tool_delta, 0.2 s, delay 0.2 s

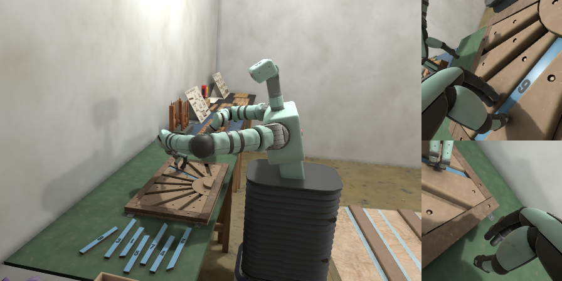R -34 573 1502, 0 100 -1, -100 0 3, 26, tips 13 20 105, 18 58 105, 3 59 105. L -130 602 1329, -10 99 10, -68 1 -74, 22, tips 13 -22 104, 17 -57 105, 3 -56 105. Base. Camera 638, 1 32 95, 100 -4 0

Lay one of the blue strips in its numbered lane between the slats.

R500500500500500500499t500500500i500500500m500500500 L500499501500500500501t500499500i500498500m500500500 B500500500
